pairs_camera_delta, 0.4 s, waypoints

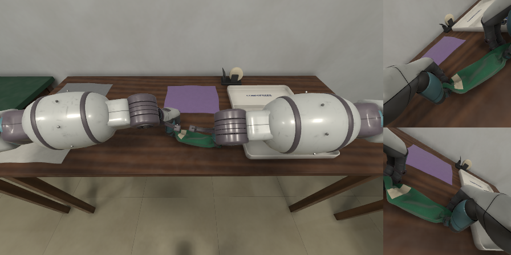R 109 60 612, -1 66 75, 28 -72 64, 1, tips 22 50 151, 29 70 153, 6 72 153. L -83 24 647, -1 66 75, -29 72 -63, 0, tips 22 -53 150, 30 -72 154, 6 -65 151. Base. Head 0 49. Camera 1321, 0 -66 -75

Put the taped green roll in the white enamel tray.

R: position x=+0 y=-2 z=-2 grip=-1 thumb thumb_x=+2 thumb_y=+15 thumb_z=-6 index index_x=+0 index_y=-12 index_z=-4 middle middle_x=+0 middle_y=-6 middle_z=-2 | L: position x=+1 y=-2 z=-2 rotation rx=-0.1 ry=-0.1 rz=+0.1 thumb thumb_x=+1 thumb_y=-14 thumb_z=-5 index index_x=+0 index_y=+13 index_z=-4 middle middle_x=+1 middle_y=+2 middle_z=+0 | base forward=+0 left=+0 turn_left=+0.0 | head pan=+0.1 tilt=-0.1
